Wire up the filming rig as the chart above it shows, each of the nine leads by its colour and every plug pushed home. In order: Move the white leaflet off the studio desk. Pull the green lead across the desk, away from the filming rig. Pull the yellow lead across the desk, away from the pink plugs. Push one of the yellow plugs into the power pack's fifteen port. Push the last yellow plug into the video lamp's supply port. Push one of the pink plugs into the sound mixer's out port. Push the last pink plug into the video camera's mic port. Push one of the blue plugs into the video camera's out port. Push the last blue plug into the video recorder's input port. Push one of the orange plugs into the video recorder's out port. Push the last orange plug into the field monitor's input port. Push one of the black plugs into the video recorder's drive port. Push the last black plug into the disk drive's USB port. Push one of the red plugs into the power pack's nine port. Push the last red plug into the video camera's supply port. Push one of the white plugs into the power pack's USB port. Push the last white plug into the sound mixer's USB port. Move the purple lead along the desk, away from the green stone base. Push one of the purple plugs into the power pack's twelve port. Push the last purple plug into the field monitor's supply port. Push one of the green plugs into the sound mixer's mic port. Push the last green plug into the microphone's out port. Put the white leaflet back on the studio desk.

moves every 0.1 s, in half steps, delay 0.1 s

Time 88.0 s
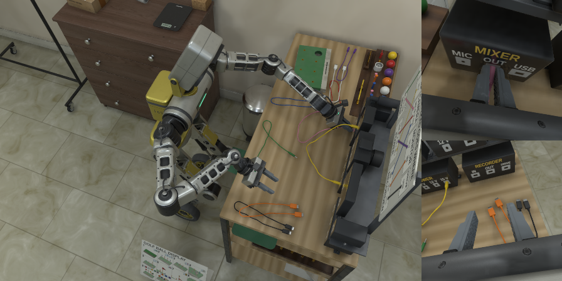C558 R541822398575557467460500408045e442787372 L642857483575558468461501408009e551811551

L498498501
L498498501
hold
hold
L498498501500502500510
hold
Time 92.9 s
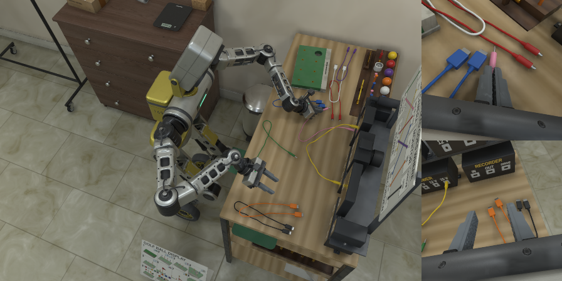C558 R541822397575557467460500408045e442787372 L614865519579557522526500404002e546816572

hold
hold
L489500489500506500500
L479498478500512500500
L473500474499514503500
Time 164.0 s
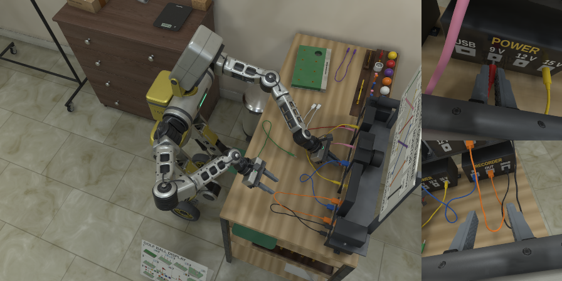C558 R541822397575557467460500408045e442778373 L618857438575557468460500408011e546806518

L512500493
L515500494
L517500493
L519500493
hold
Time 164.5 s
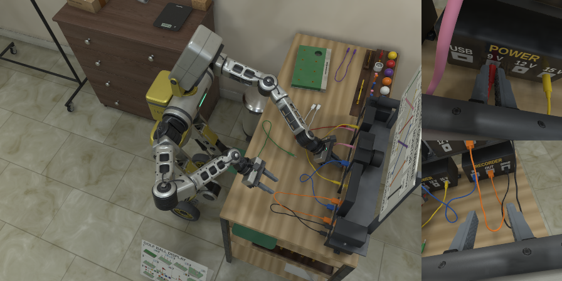C558 R540822398575557467460500408045e442778373 L620857437575558468461500408011e544807514

L511500496
hold
hold
L504498499
L501500502
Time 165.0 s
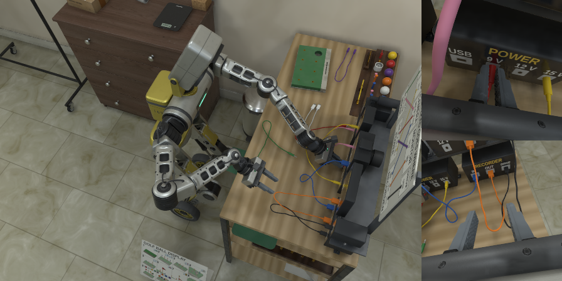C558 R540822398575557467460500408045e442778373 L621857436575558468461500408010e543808513

L498500501
hold
hold
hold
hold
L500498500500500500510
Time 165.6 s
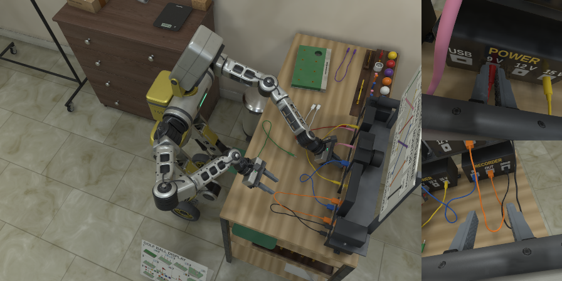C558 R541822397575557467460500408045e442778373 L621857436575557467460500408010e544807514

hold
hold
L502500499
hold
hold
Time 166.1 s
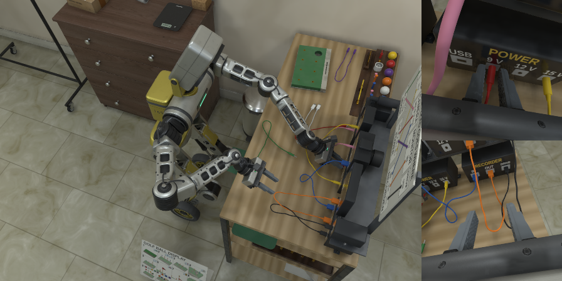C558 R541822397575557467460500408045e442778373 L621857436575557468460500408020e544807514

L491492504
L475478512
L461464520500500500540
L451454522500498500540
L439444526500496500537
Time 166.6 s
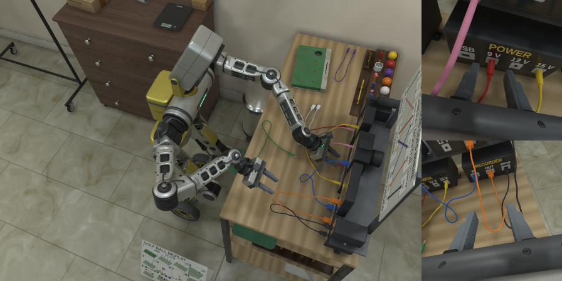C558 R541822397575557467460500408045e442778373 L615852439575557467460500408054e547803521

L425434532500496500500e516446552
L421430540503496501500e511440549
L427432544503494501500e506446547
L451444556500494500500
L485464575500494500500
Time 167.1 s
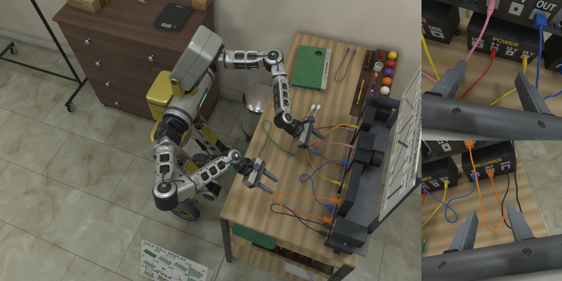C558 R541822397575557468460500408045e442778373 L595834449577557471464500407075e551789535

L516482595501494502500
L538494606501494502500e499492595
L547500608500494500500e493496595
L548502610500494500500e486502596
L548502610e480506592
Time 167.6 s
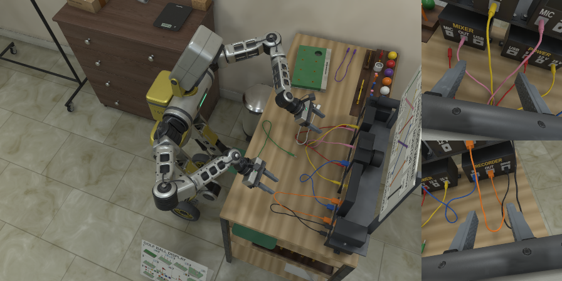C558 R541822397575557468460500408045e442778373 L602830476578557475469500405075e551786558

L549502607500496500500e477506582
L553512589500494500500
L560526558500494500500
L567548523503494501500
L574564492
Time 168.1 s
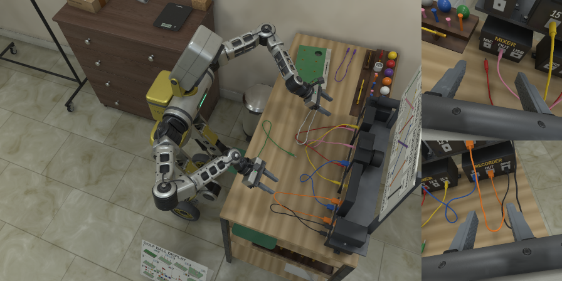C558 R541822397575557467460500408045e442778373 L617834499579557478474500403075e546789577

L566562476500496500500
L549548478e516520448
L528530484499498498500
L510512492
L501502497
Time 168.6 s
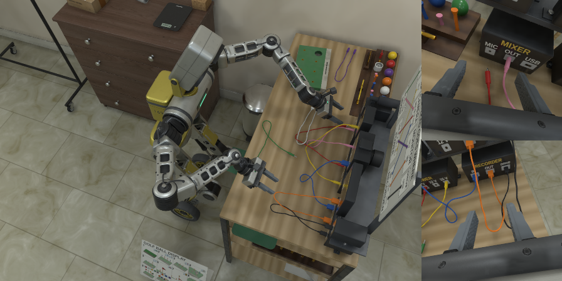C558 R541822397575557467460500408045e442778373 L631847495580557481476500403075e551795565

hold
hold
L513526495500498500460
L527552492500498500460
L529566491500498500460
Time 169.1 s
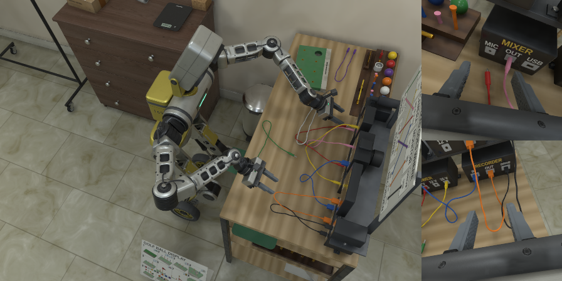C558 R541822397575557467460500408045e442778373 L633851494580557481477500403048e551797563

L522562496500498500486
L512552497
L504536499
L499518498
L500504500
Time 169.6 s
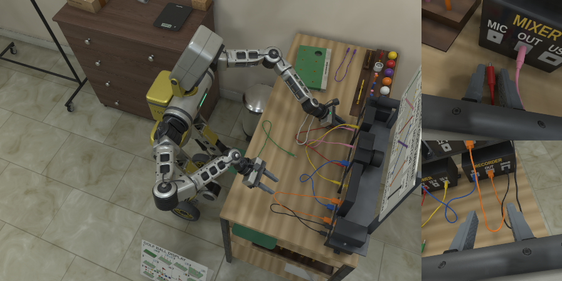C558 R541822397575557467460500408045e442778373 L637865493580557482478500402022e552806556

hold
L500500500500500500478
hold
hold
hold
hold
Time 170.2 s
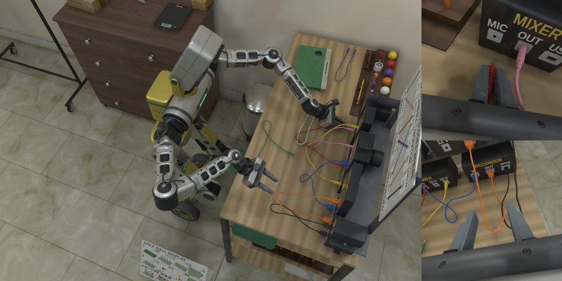C558 R541822397575557467460500408045e442778373 L637865493580557482478500402011e552806556

hold
L493478503
L484452502e499462524
L469432497
L451428491500502500500
L433424484500506500500
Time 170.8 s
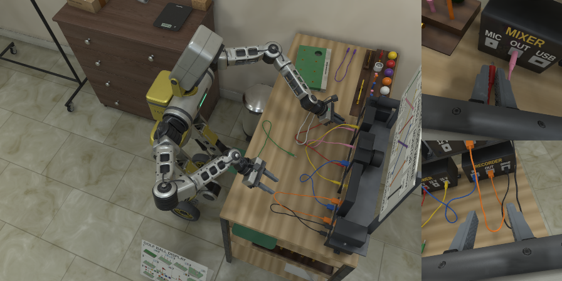C558 R541822397575557467460500408045e442778373 L633856493580557482478500402010e552800560

L422422477500506500500
L418422472501506502500e493458520
L421424469501506502500e494456511
L429432457500508500500e497458493
L440440442500508500500
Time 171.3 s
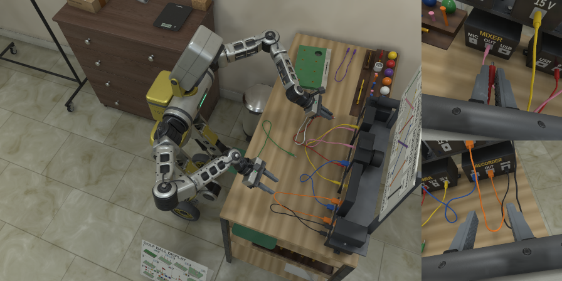C558 R541822397575557467460500408045e442778373 L613835487579557478473500404010e550789567

L453452424500506500500
L462460410500506500500
L472468397500506500500
L477474389500506500500e499482401
L484480388500506500500
